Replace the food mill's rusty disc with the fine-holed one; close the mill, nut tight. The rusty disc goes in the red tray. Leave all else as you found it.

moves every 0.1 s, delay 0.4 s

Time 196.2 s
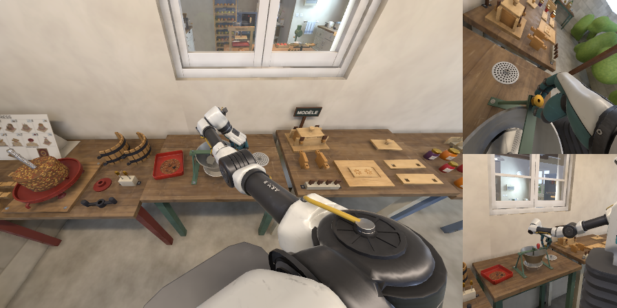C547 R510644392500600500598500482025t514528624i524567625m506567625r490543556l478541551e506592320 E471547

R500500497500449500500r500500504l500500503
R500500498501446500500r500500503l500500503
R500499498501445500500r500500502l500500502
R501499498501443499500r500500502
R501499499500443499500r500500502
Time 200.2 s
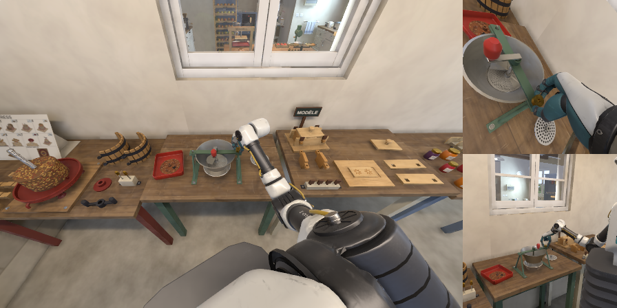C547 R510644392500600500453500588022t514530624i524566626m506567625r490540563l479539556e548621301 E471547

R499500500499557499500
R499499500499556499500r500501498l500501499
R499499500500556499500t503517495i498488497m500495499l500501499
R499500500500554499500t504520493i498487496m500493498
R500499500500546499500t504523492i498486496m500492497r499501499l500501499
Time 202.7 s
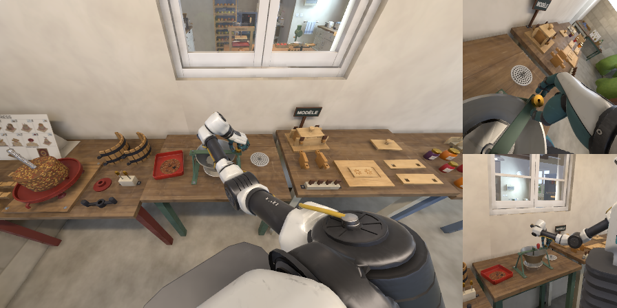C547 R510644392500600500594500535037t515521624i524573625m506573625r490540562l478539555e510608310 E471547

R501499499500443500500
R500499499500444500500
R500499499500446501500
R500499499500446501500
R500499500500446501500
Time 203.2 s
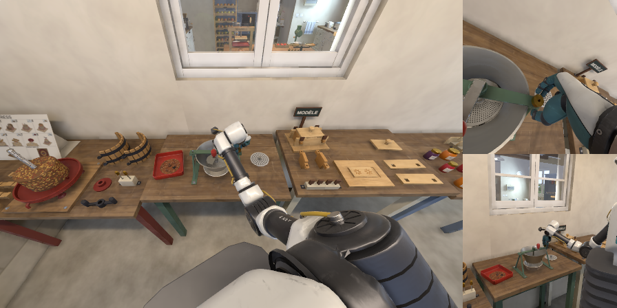C547 R510644392500600500519500598036t515521624i523573625m506572625r490540566l479539559e526624297 E471547

R500499500500447500500
R500499501499449500500
R500499501499450501500
R500499501499450501500
R500499500500456500500
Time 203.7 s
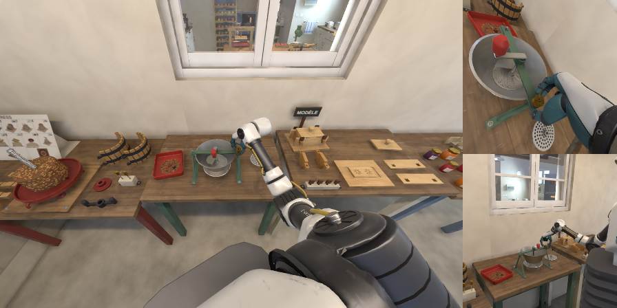C547 R510644392501600501428500569036t515521624i523573625m506572625r490540566l479539559e550620302 E471547

R499498500500464500500
R500499499500470500500
R500499499500472500500
R499499499500479500500
R498499499500489500500
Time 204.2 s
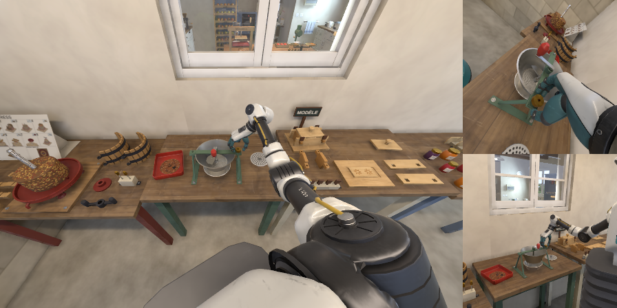C547 R510644392500600500400500496036t515521624i523573625m506572625r490540566l479539559e545605318 E471547

hold
hold
hold
Rt500504500i500496500m500496500
hold
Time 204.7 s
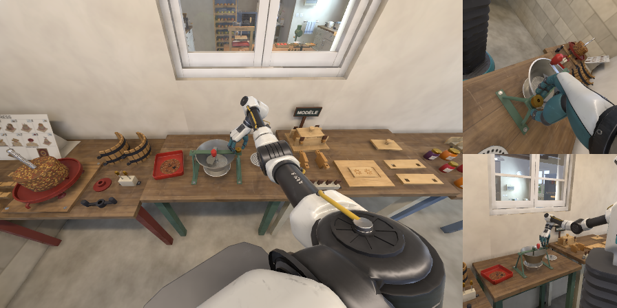C547 R511644392500600500410500456036t515521624i523573625m506572625r490540566l479539559e534591328 E471547

R500500498500501500500i500496500
R500499498500502500500t500503500i500496500m500496500
R500499499500504499500t500503500i500496500
R500500499500508499500i500496500m500496500
R500500499500518500500t500503500i500501500m500501500
R500500499501527500500i500498500m500499500
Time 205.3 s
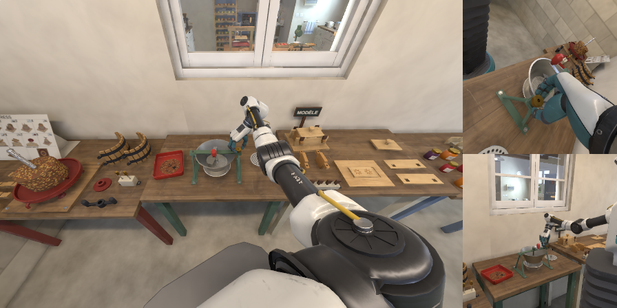C547 R510644392500600500410500456029t515525624i523569625m506569625r490540566l479539559e534591328 E471547

R501500498501532500500t501512497i499493498m500495498r500500498l500501498
R500500498500538501500t503519494i498487496m500489496r500500497l501500497
R500500498500546501500t504521493i498486496m500487495l501501497
R499500498500551500500t504521493i498486496m500487495r500500497l501501497
R499500498500554500500r500500497
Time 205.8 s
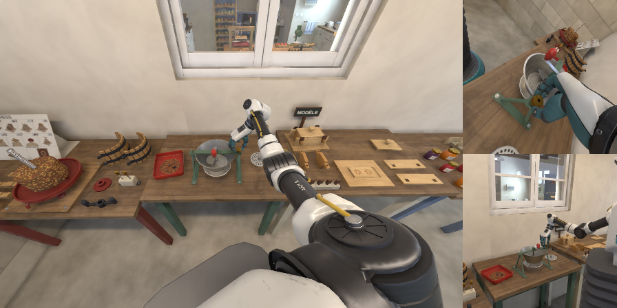C547 R511644392501600500402501480026t514527624i524568626m506568625r490540566l479539559e541601322 E471547

R499500498501554500500l500500498
R499500498501555500500t504521493r500500497l500500498
R498500498500555500500
R498500498500556499500r500501497l500501498
R498500499500557499500
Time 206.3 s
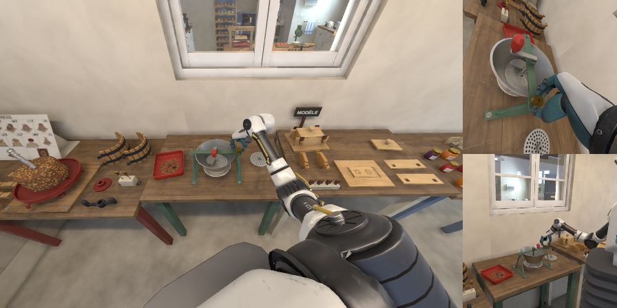C547 R510644392500600499419501559022t514529624i524566625m507566625r490540562l479540555e552617306 E471547

R498500499500557499500
R498500499500557499500r500501498l500501498
R498500499499558499500
R498500500499557499500
R498500500499556499500t504522493m499489496r499502499
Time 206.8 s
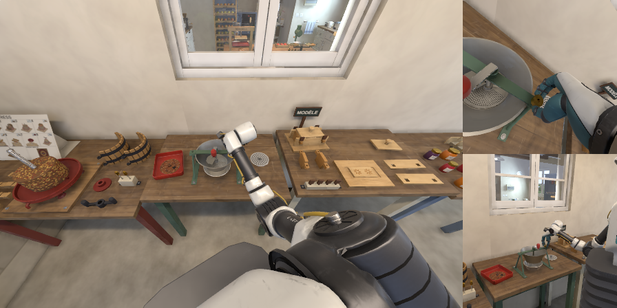C547 R510644392499600500508500600022t514529624i524566625m507566625r490541558l479541553e532625296 E471547

R498500500499552499500
R498500500499545499500
R499500500499537499500
R499500500500533500500
R499499499500522500500
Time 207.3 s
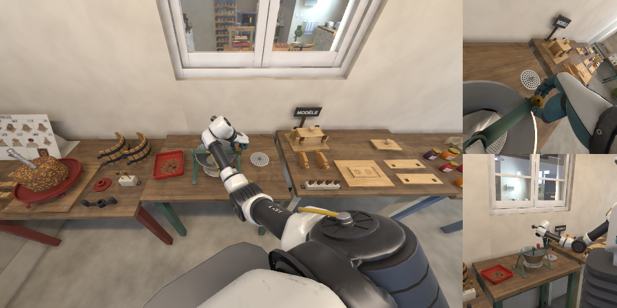C547 R510644392499600501589501545022t514528624i524566625m506565625r490542556l478542551e513613306 E471547

R499499499499509500500
hold
hold
Rt504519494i498489497m500491497
R499500499500499500500t502508498i499495499m500496499
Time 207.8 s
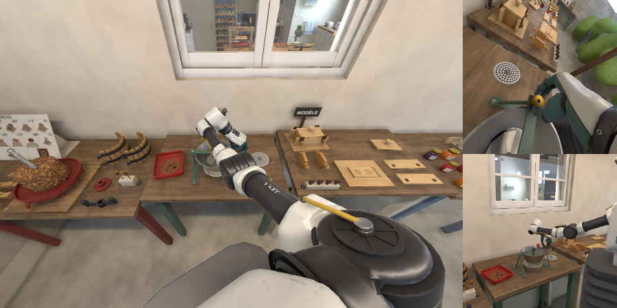C547 R510644392500600501598500481022t514529624i524566625m506565625r490543556l478542551e506593319 E471547

R499499499500497500500t500499500i500501500m500501500
R499500499499492500500t500497500i500503500m500503500
R499500499499480500500t500496500i500505500m500505500
R499500498500469499500t500494500i500505500m500506500r500498504l500499503
R499500497500462499500
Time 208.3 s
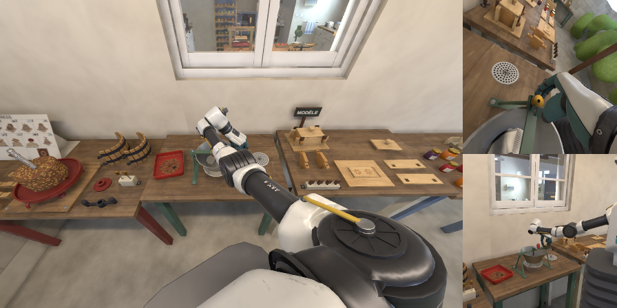C547 R510644392500600501598500480023t514528624i523566626m506566625r490543556l478542551e506592320 E471547

R499499497500456500500m500502500r500498507l501498506
R499499498500450500500t501499500r500500504l500499504
R500500498500446500500r500500504l500500503
R500499498500444500500l500500502
R501499498501444500500r500500502
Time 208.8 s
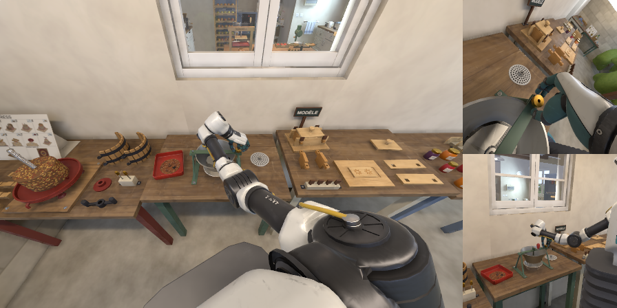C547 R510644392500600500596500528036t514522624i524572626m506573625r490541559l478541553e509607311 E471547

R501499499501444500500r500500502
R500499499500444500500l501500501
R500499500500445500500r500499501
R500499500500446500500r500499501
R500499499500446501500l500499501
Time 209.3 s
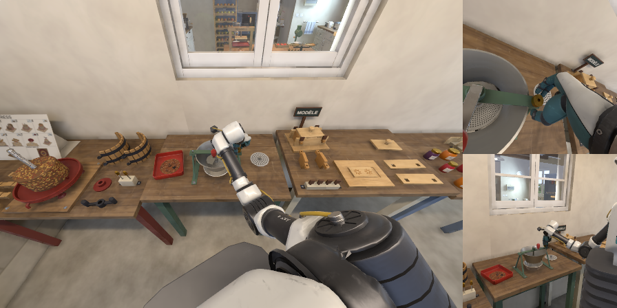C547 R510645392500600500528500596037t515521624i524572626m506573625r490541564l478540558e524623297 E471547

R500499499499446501500
R500499500499448501500
R500499501499449501500
R500499501499449501500
R500499501500453500500
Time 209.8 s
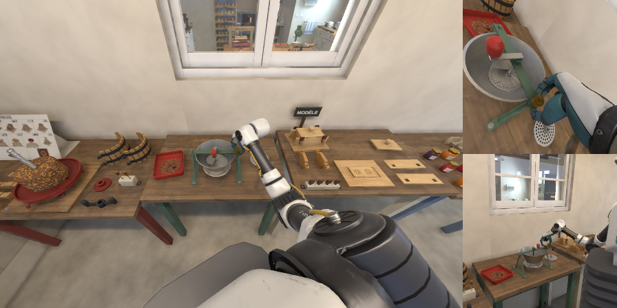C547 R510645392501600501433500575037t515521624i524572626m506573625r490540566l479539559e548621301 E471547

R499499500500461500500
R499499499500468500500
R499499499500472500500
R500499499500475500500
R499499499500485500500
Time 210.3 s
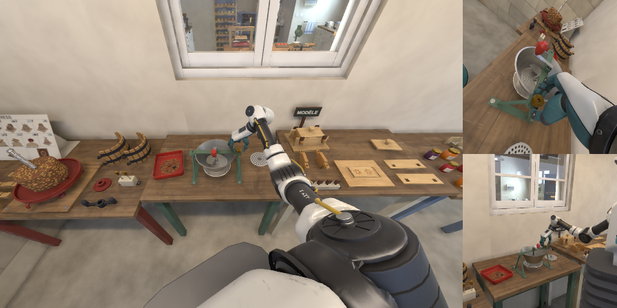C547 R511645392501600500400501495037t515521624i524572626m506573625r490540566l478539559e546607317 E471547

hold
hold
Ri500498500m501499500
Rt500504500i500494500m501495500
R499499499
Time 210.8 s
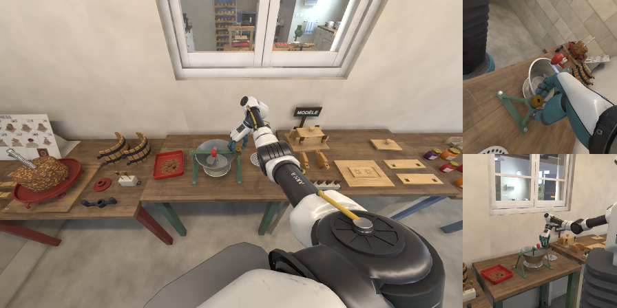C547 R511644392500600500410500456037t515521624i524572626m506573625r490540566l478539559e534591328 E471547

R499499499500501500500i500494499m500495500
R500499499500502500500t500503500i500494499m500495500
R500500499500504500500t500503501i500499500m500495500
R500500499501508500500t500503500m499500500
R501500499501518499500t500499500i499499500m500499500
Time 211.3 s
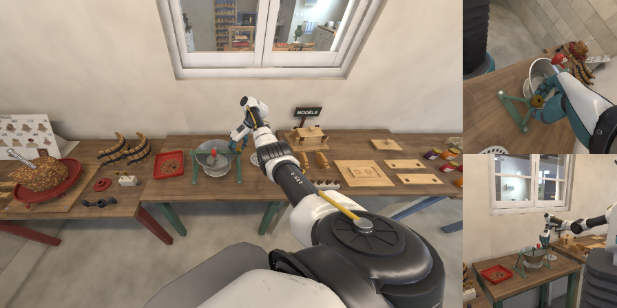C547 R510644392500600500410500456030t515524624i524568626m507569625r490540566l478539559e534591328 E471547

R501500498500527500500t500508498i499494499m499495498r500500499l501500499
R501500498500532500500t501517495i498489497m500490496r500500497l501500497
R500500499500538500500t502523493i498486496m499486495
R500500499500546500500m499486495r500500497
R500500498501552501500t503522493m499486495r500500497l501501497
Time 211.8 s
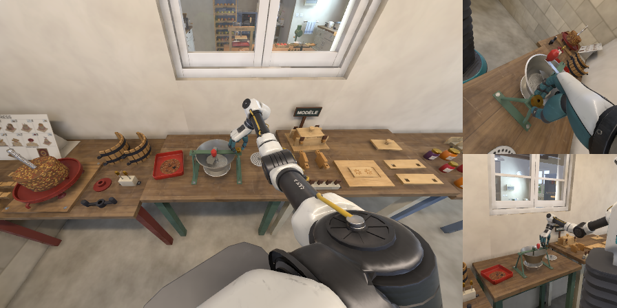C547 R510644392501600500403501475026t515526624i524567626m506567626r490540566l478539559e538597324 E471547

R500500498501554500500
R500500499500553500500r500500497
R499500499500554500500i498487496r500501497l500500498
R499500499501555500500
R499500499500557499500r500501497l500500498
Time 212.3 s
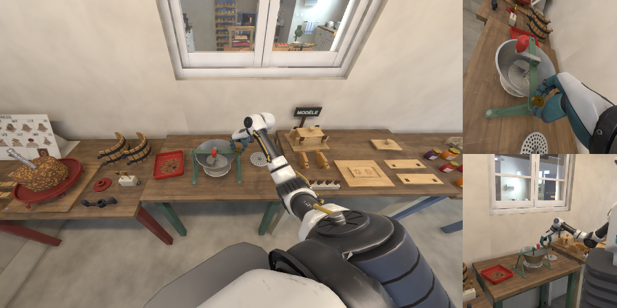C547 R510644392500600500414500551022t514529624i524565626m505566626r490540562l479539555e552614309 E471547

R499500498500557499500
R499500499500557499500
R499500499500557499500r500501499l500501499
R499500499499557499500
R499500499499556499500
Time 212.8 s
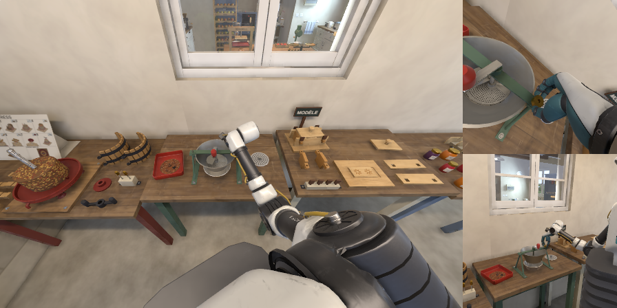C547 R510644392499600500498500600022t515529624i524565626m505566626r490541558l479540552e537625297 E471547

R499500499500556499500r499501499l500501499
R499500499500552499500
R499500499500543500500
R499500499500536500500
R499500499500532500500
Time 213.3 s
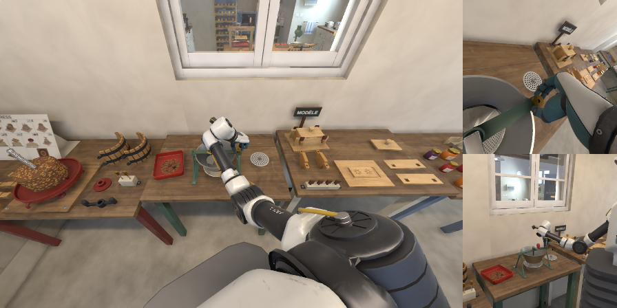C547 R510645392500600500585500553022t515529624i524565626m505565626r490542557l478541551e515617303 E471547

R499499498500523500500
hold
hold
Rt502520493i498488496m500488495r500501500
Rt501509498i499495499m500495498
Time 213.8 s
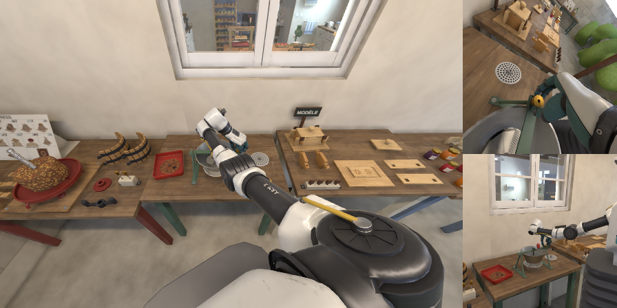C547 R510644392501600500599499484021t515529624i524565626m505565626r490542556l478542551e506595318 E471547

R499500498500497500500t500499500i500501500m500501500r500499500
R499500498500496500500t500497500i500503500m500503500r500499500
R499500498500495500500t500496500i500504500m500504500
R500500499500491500500t500493500i499507499m500506499r500499502l500500502
R500500499500479501500t500495500r500499506l500499503
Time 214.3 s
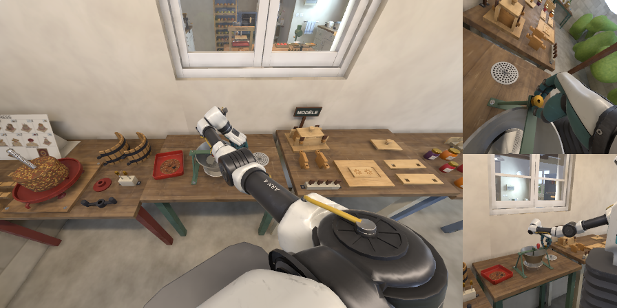C547 R510644392501600500598499480023t515528624i524565626m505566626r490543556l478542551e505591320 E471547

R500500499500467501500i500503500m501503500r500499505l501498506
R500500498501459500500m501500500l501499503
R500500497501452499500i500499500r500500502
R500500497500446499500r500500502l500500502
R500499498500443500500
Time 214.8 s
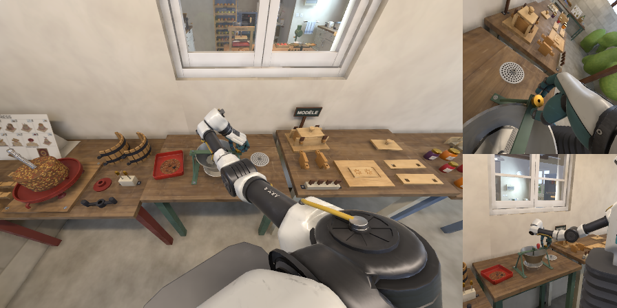C547 R510644392500600499600500504037t515521624i524573625m505573625r490541560l478541553e507599316 E471547

R500499499501443500500r500500502
R500499499501444500500r500500502l500500502
R500499499500444500500r500500502
R500499499500444500500r500500502
R500499499500445500500
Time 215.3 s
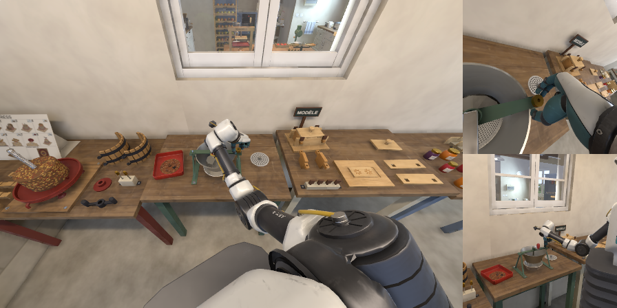C547 R510645392500600500556500583037t515521624i524572625m506572625r490541563l478540557e518620300 E471547

R500500499500446501500l501499501
R500499500499446501500
R501499500499447501500
R501499501499448501500
R500499501499450501500
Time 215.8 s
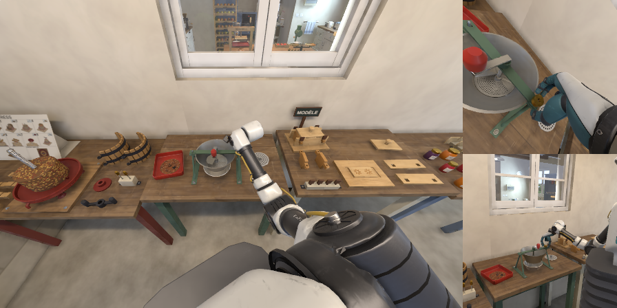C547 R510645392501600500459500591037t515521624i524572625m506572625r490541566l478540559e541624298 E471547

R500498501500450500500
R500499500500456500500
R499499499500465500500
R499499499500472500500
R499499500500475500500
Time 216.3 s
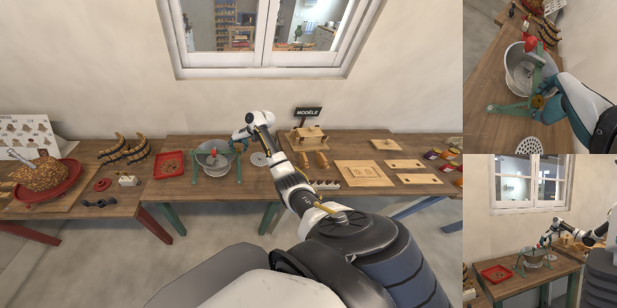C547 R510645392501600500402501519037t515521624i524572625m506572625r490541566l479539560e550612312 E471547

R499499500500477500500
R499499499500484500500
hold
hold
hold
